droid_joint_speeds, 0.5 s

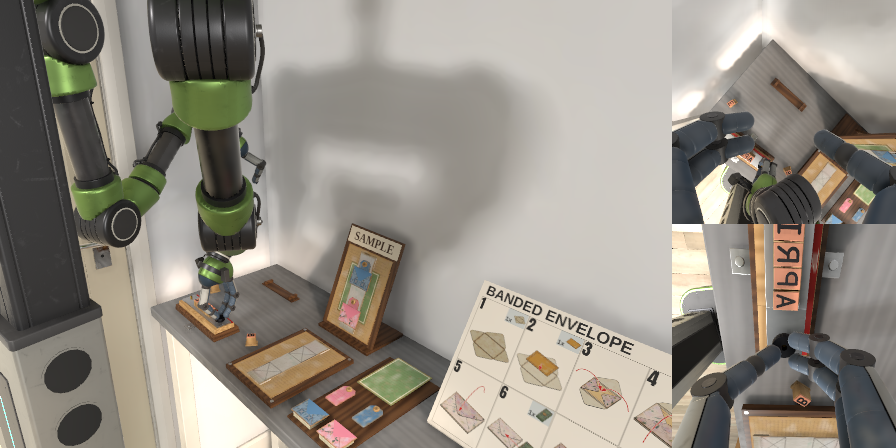R joints -51 25 51 30 -103 51, 337 177 54, 0 -1 -100, 100 0 0, 6, tips 0 -12 144, 12 13 146, -12 11 146. L joints 17 1 129 43 -96 114, 507 264 336, 34 4 -94, 47 -87 14, 51, tips 0 34 131, 12 -33 133, -12 -33 133. Torso joints 782. Base. Camera -319 -789 727, 70 62 -36, 66 -75 0

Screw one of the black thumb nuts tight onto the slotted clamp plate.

[0.00, -0.43, 0.63, 0.14, 1.05, 1.65, 1.00, 0.000, 0.000, 0.000, 0.000, 0.000, 0.000, 0.000, 0.000, 0.000, 0.00, 0.00, 0.00, 0.00, 0.00, 0.00, 0.60, 0.000, 0.000, 0.000, 0.000, 0.000, 0.000, 0.000, 0.000, 0.000, 0.000, 0.000, 0.000, 0.000]
